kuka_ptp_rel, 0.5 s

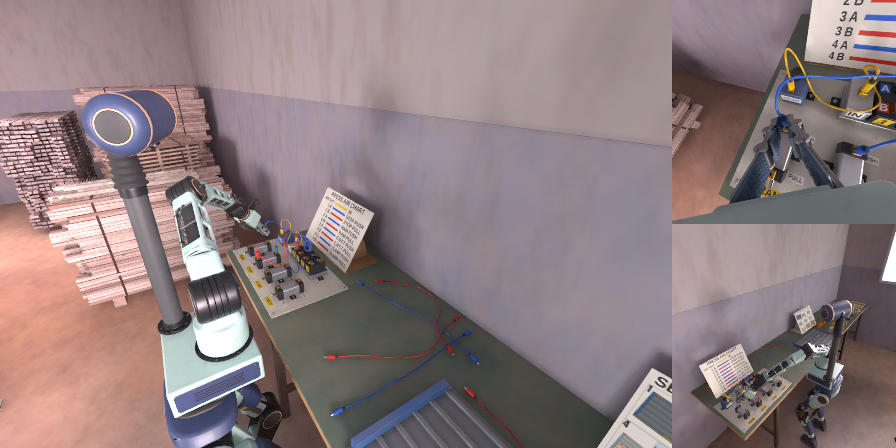R joints -92 58 -34 72 -1 25 48, 360 682 120, 54 34 -77, 54 -84 0, 13. Torso joints 368. Base. Camera -15 -695 818, 45 78 -43, 86 -50 -2

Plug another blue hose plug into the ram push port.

PTP_REL {A1 -0.19, A2 2.00, A3 -0.06, A4 0.35, A5 0.23, A6 -1.93, A7 1.04}
GRIP(0.0)
